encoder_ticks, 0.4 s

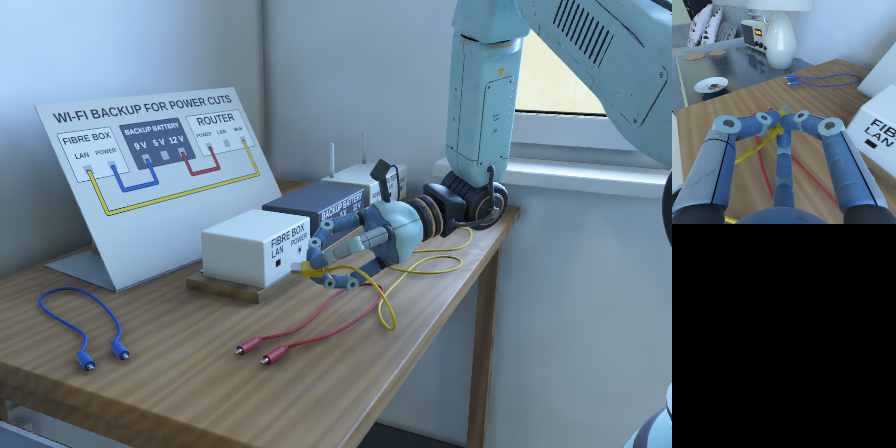R joints 53 43 115 81 87 -47, 389 -185 868, 68 69 -23, 55 -70 -47, 5, tips 0 -14 144, 5 2 141, -12 7 145. Torso joints 185. Base. Camera 130 499 1144, 31 -91 -29, -95 -32 0
2650,2533,3355,2974,3042,1517,5,0,-14,144,5,2,141,-12,7,145,185,0,0,2048

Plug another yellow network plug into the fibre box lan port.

2687,2585,3343,3066,3080,1691,13,-1,12,126,-7,-8,131,13,-15,121,185,0,0,2048
